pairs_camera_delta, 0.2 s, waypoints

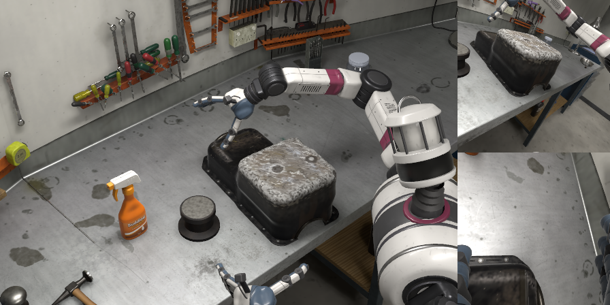R -47 -86 2012, -74 52 42, -48 -85 21, 126, tips 0 -75 145, 23 74 147, 0 74 147, -23 74 147. L 80 271 1586, 20 -57 79, 93 -15 -34, 126, tips 0 102 125, 23 -100 130, 0 -100 130, -23 -100 130. Camera 1434, -2 -77 -64

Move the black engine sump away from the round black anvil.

R: position x=-68 y=+43 z=+76 rotation rx=+14.3 ry=-1.3 rz=-15.9 thumb thumb_x=+0 thumb_y=+0 thumb_z=+0 ring ring_x=+0 ring_y=+0 ring_z=+0 | L: position x=+0 y=+0 z=+0 rotation rx=-0.1 ry=+0.2 rz=+0.2 thumb thumb_x=+0 thumb_y=+0 thumb_z=+1 index index_x=+0 index_y=-2 index_z=-1 middle middle_x=+0 middle_y=-2 middle_z=-1 ring ring_x=+0 ring_y=-2 ring_z=-1
